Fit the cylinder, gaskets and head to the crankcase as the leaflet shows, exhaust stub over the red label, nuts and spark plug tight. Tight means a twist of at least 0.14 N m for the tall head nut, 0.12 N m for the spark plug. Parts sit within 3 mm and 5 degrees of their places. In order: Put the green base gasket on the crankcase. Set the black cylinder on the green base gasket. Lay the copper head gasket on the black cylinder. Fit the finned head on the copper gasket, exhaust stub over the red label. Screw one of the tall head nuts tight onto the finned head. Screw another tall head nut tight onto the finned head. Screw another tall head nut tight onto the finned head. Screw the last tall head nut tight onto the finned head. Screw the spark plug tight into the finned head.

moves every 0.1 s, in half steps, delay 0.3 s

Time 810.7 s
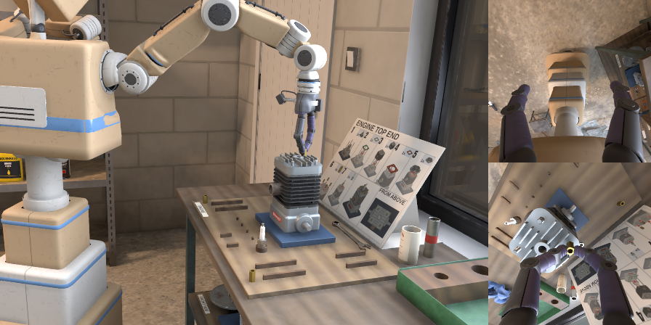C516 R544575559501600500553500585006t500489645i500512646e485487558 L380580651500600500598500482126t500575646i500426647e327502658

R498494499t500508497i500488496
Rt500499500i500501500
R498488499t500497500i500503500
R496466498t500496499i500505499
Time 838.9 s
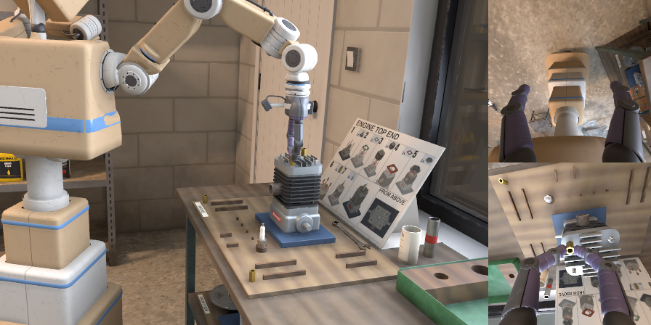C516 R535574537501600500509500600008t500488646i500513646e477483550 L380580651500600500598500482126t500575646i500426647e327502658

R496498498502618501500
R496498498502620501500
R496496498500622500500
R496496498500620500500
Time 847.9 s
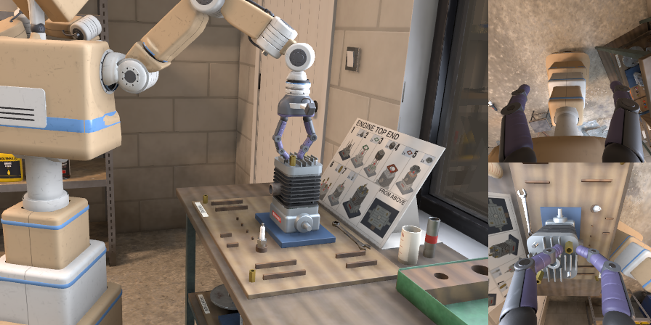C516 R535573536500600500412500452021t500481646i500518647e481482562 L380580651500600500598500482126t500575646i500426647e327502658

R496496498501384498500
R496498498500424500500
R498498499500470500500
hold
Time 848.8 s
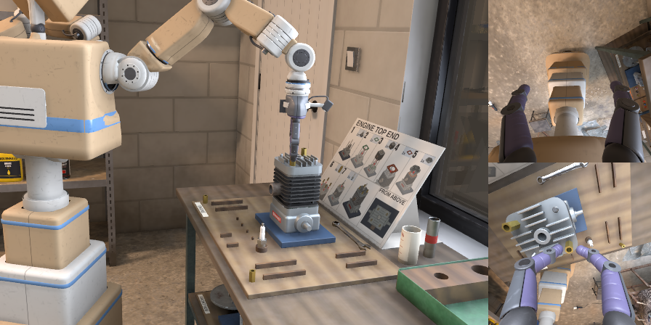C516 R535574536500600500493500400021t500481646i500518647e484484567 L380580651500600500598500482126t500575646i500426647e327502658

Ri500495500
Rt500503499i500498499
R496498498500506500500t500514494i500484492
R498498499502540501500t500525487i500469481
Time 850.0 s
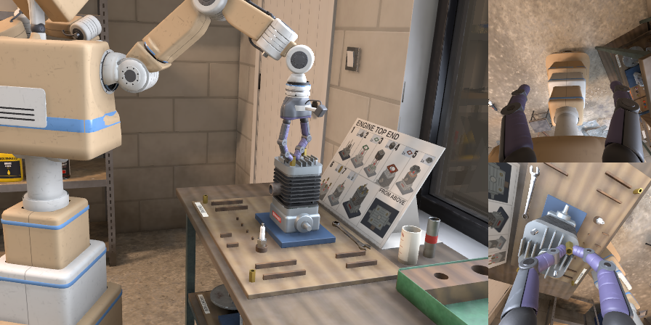C516 R535575537500600500417500444006t500488645i500510646e482482562 L380580651500600500598500482126t500575646i500426647e327502658

R497494496500604500500
R497494496498604499500
R497496496498600499500
R497496496500584500500
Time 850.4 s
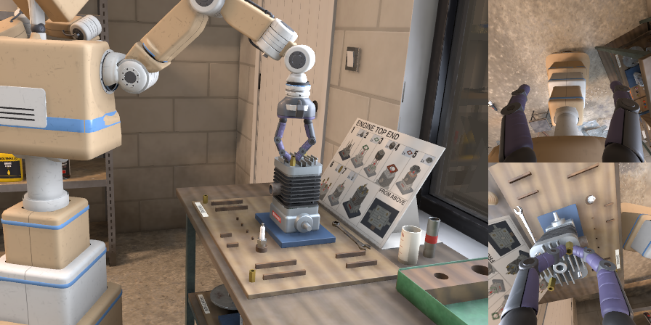C516 R535575537500600500401500514006t500488645i500511646e480481559 L380580651500600500598500482126t500575646i500426647e327502658

R497494496500564500500
R497494496500556500500
R497496496500554500500
R497496496500554500500
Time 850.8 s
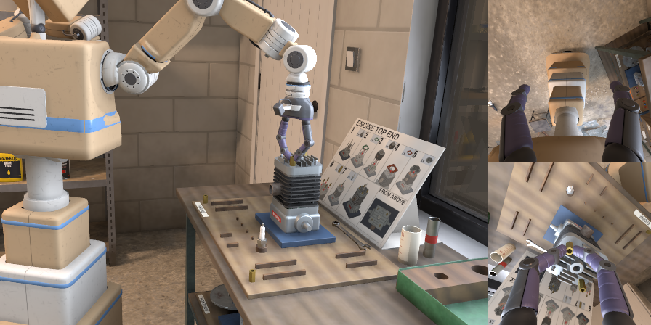C516 R535575537500600500429500571006t500488645i500511646e478481555 L380580651500600500598500482126t500575646i500426647e327502658

R497494496498552499500
R497494496498552499500
R497496496500550500500
R497494496500540500500
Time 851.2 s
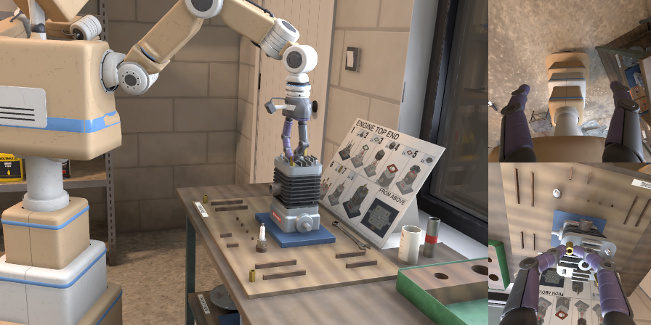C516 R535575537500600500461500592006t500488645i500511646e478482553 L380580651500600500598500482126t500575646i500426647e327502658

R497494496500526500500
R497496496499518497500
R496494495499518497500
R496494495500518500500
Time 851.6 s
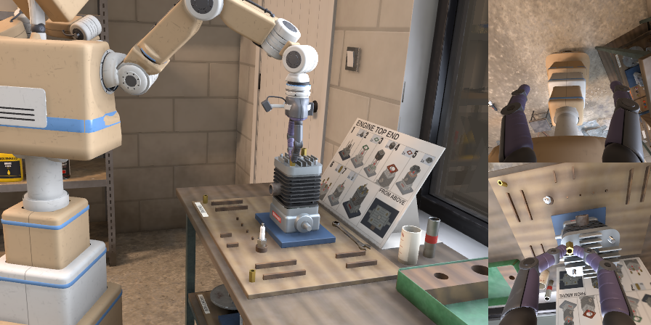C516 R535575537500600500493500600006t500488645i500511646e477483551 L380580651500600500598500482126t500575646i500426647e327502658

R497496496500518500500
R497494496500518500500
R497494496500518500500
R497496496500516500500
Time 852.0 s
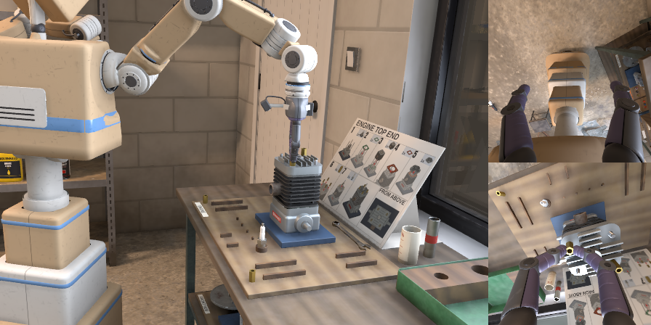C516 R535575537500600500506500600006t500488645i500511646e477483550 L380580651500600500598500482126t500575646i500426647e327502658

R497494496498516499500
R497494496498518499500
R497496496500518500500
R497494496500518500500
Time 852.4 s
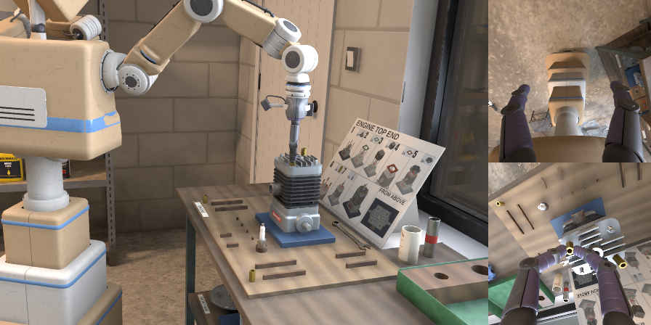C516 R535575537500600500516500599006t500488645i500511646e477483549 L380580651500600500598500482126t500575646i500426647e327502658

R497494496500518500500
R497496496500518500500
R497494496500516500500
R497494496498516499500
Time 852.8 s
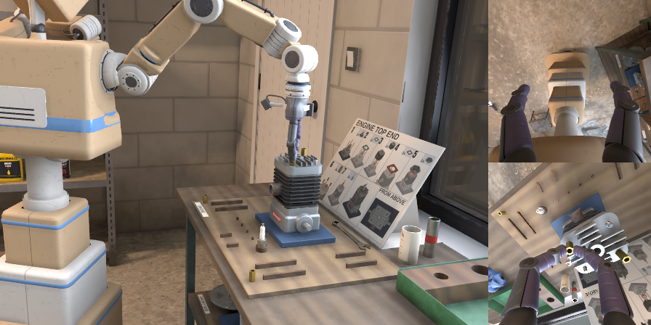C516 R535575537500600500529500596006t500488645i500511646e477484548 L380580651500600500598500482126t500575646i500426647e327502658

R497496496498518499500
R497494496500518500500
R497494496500518500500e504500505
R497496496500518500500
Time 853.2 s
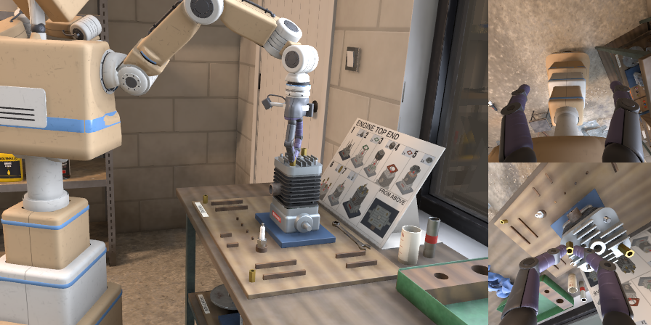C516 R535575537500600500540500592006t500488645i500511646e477484548 L380580651500600500598500482126t500575646i500426647e327502658

R496494495498518499500
R497494496500518500500
R496498498500498500500
hold
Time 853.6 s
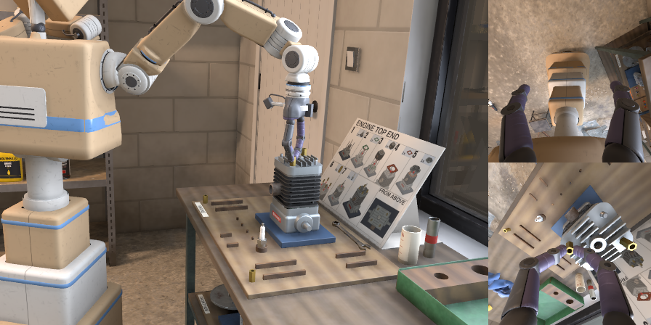C516 R535575537500600500552500586006t500488645i500511646e477484548 L380580651500600500598500482126t500575646i500426647e327501658

hold
hold
hold
R496496498500512500500
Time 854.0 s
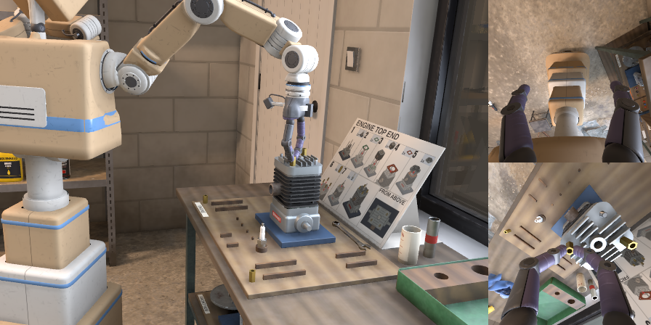C516 R535575537500600500552500585006t500488645i500511646e477484547 L380580651500600500598500482126t500575646i500426647e327501658

R496496498500520500500
R496496498500516500500
Rt500528484i500460472
hold
hold
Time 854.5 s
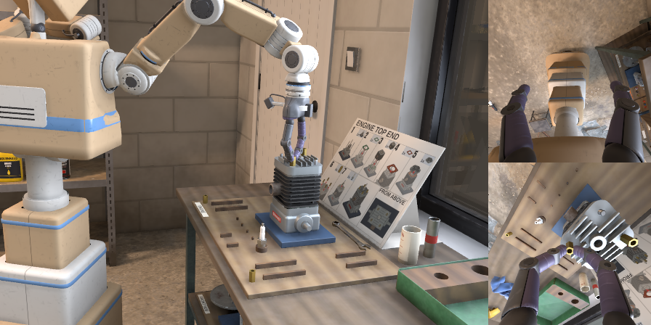C516 R535575537500600500558500582006t500488645i500511646e477484547 L380580651500600500598500482126t500575646i500426647e327502658

hold
Rt500515493i500477488
R496494498t500499500i500499500
Rt500498500i500502500
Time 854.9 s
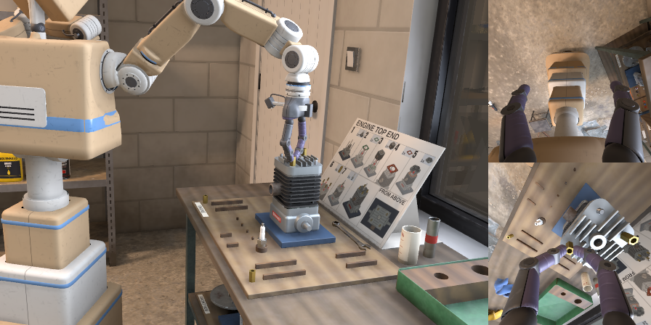C516 R535575537500600500559500580006t500488645i500511646e477485547 L380580651500600500598500482126t500575646i500426647e327502658

R496492498t500496500i500503500
R497480496501502498500t500492500i500508500
R499468497t500492500i500509499
R498458499t500495500i500507500
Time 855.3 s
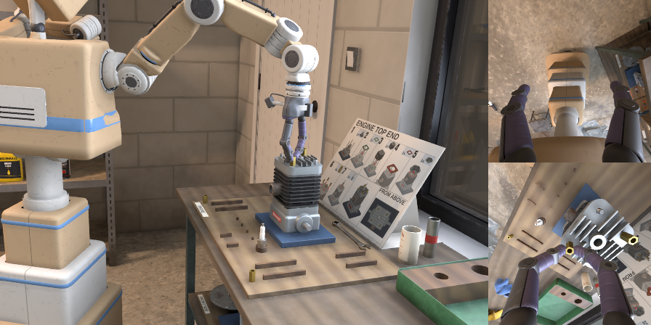C516 R535574537500600500560500580011t500486646i500513647e477484547 L380580651500600500598500482126t500575646i500426647e327502658

R497458501i500503500
R496472500
R496488498i500499500
hold
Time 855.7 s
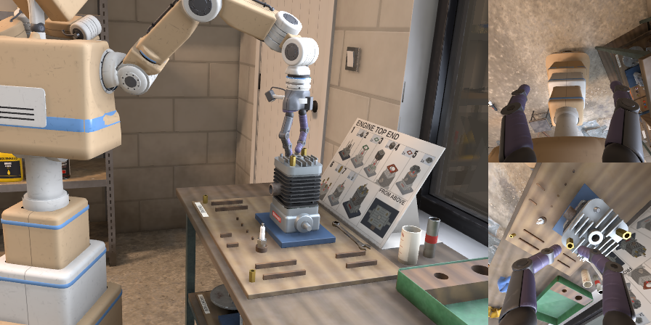C516 R535569536500600500560499580027t500478646i500522646e476482548 L380580651500600500598500482126t500575646i500426647e327502658

hold
hold
hold
B496503500
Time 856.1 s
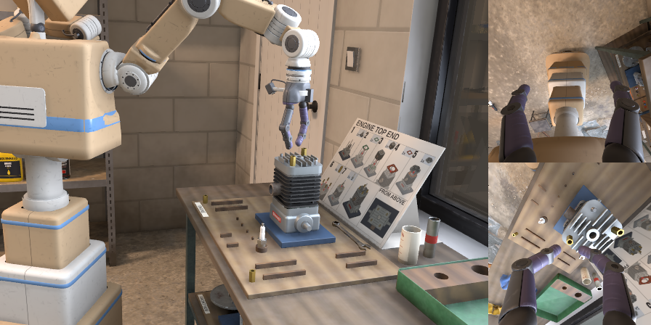C516 R535566537500600500560499580027t500478646i500522646e475481549 L380580651500600500598500482126t500575646i500426647e327502658

B487510499
B476519498
B470523497
B473521498
B484512499
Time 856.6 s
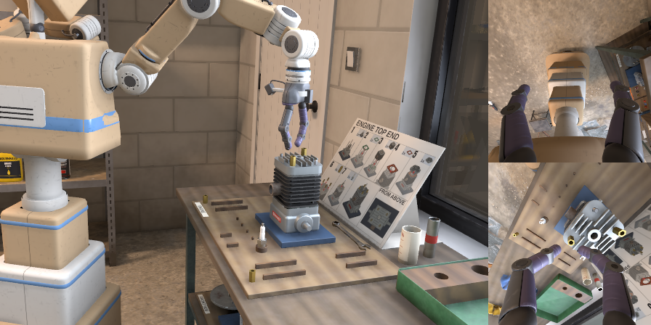C516 R533566535500600500560500580027t500478646i500521646e473481547 L378580650500600500598500482126t500575646i500426647e325501657

hold
hold
hold
hold
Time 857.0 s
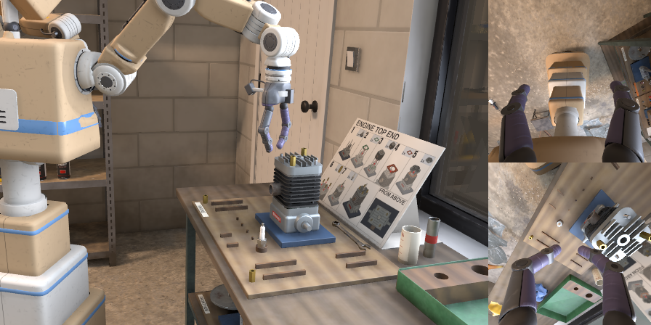C516 R521565524501600501561499579027t500478646i500521646e464481538 L367580640500600500598500481126t500575646i500426647e316502648

hold
hold
hold
hold
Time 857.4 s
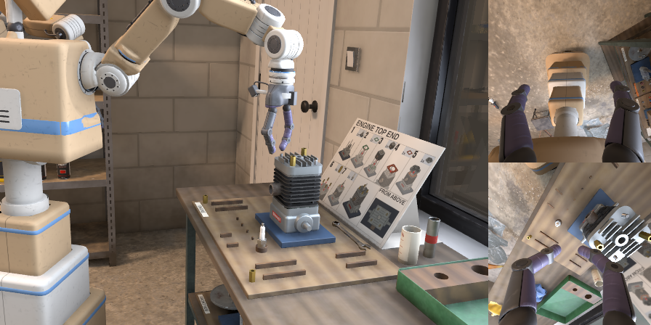C516 R523566525500600500561500579027t500478646i500521646e463481538 L369580641500600500598500482126t500575646i500426647e316502648

hold
hold
R485512519500476500500
R471530544500448500500
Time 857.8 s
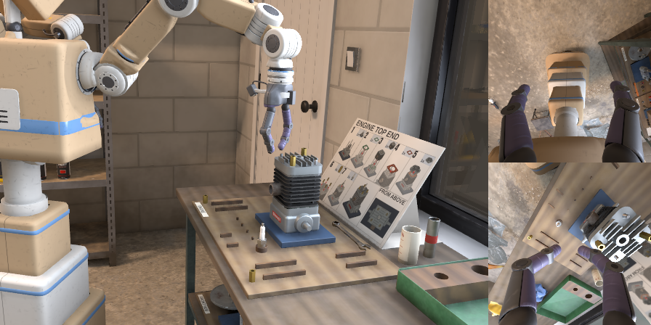C516 R523566525500600500561500579027t500478646i500521646e464481538 L369580641500600500598500481126t500575646i500426647e316502648

R459546566500424500500
R452552579501410498500
R445550586501402498500
R438544591500400500500
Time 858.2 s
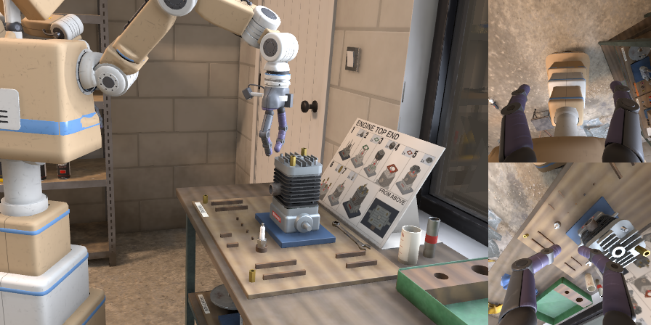C516 R520569529500600500546500589027t500478646i500521646e462480538 L369580641500600500598500481126t500575646i500426647e316502648

R434534591500402500500e499494511
R430528594500400500500e501500503
R429524596502398501500e508510493
R429522596502398501500e526528482
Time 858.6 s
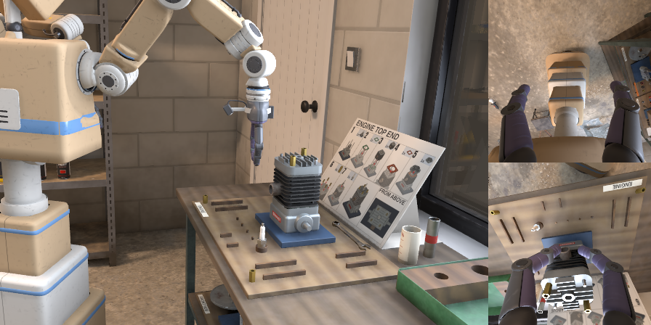C516 R510580547501600500481500598027t500478646i500521646e460476542 L369580641500600500598500481126t500575646i500426647e316501648

R429524596502398501500e545552472
R431526592500400500500e558560491
R432534590500400500500e562552528
R434542587500400500500
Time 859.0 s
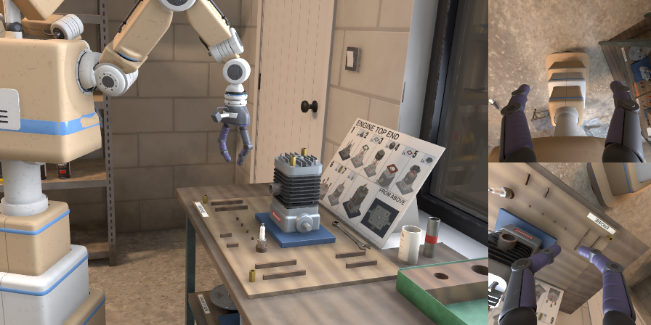C516 R494587570500600500415500553027t500478646i500521646e464481538 L369580641500600500598500481126t500575646i500426647e317501648

R442560576500402500500
R452576563500406500500
R471576536502424501500
R485562515502446501500
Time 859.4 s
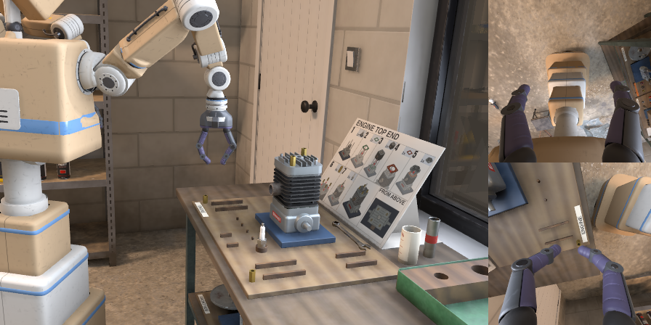C516 R483593586501600500400501494027t500478646i500521646e473488544 L369580641500600500598500481126t500575646i500426647e316501648

R492536502502470501500
R496510500500488500500
hold
hold
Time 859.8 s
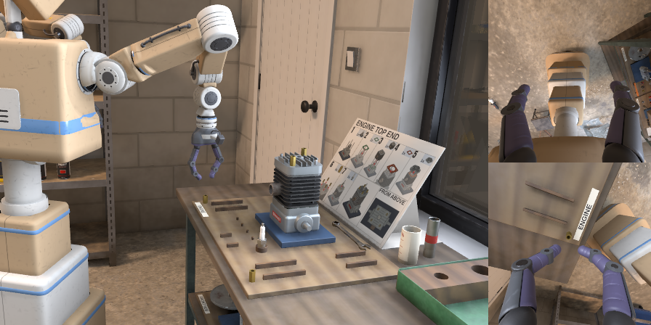C516 R476609595500600500419500442027t500478646i500521646e484502555 L369580641500600500598500481126t500575646i500426647e316501648

hold
hold
hold
R499498497
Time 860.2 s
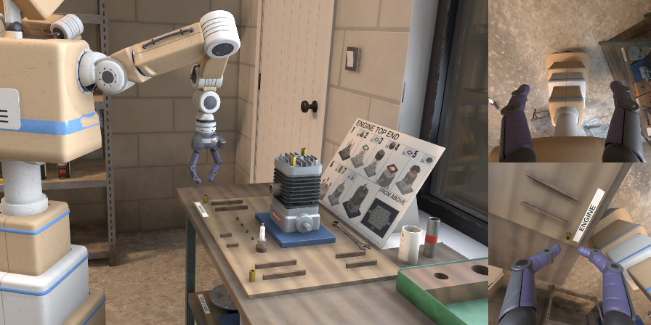C516 R476610595500600500422500438027t500478646i500521646e485504556 L369580641500600500598500481126t500575646i500426647e316501648

hold
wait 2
R498508499501514498500
R500522500501526498500
R501528498500532500500
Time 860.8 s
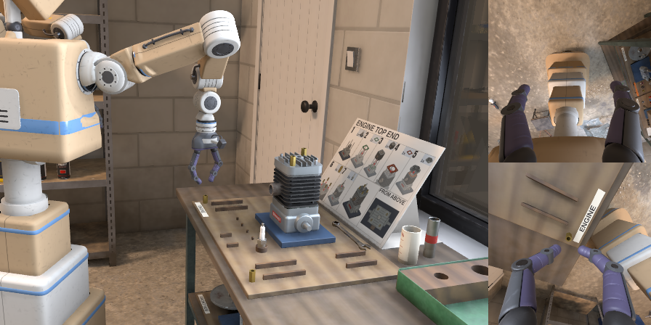C516 R476611595500600500422500438027t500478646i500521646e485504556 L369580641500600500598500481126t500575646i500426647e316501648

R499528497500530500500
R499534497500522500500
R496540498500512500500
R498534499
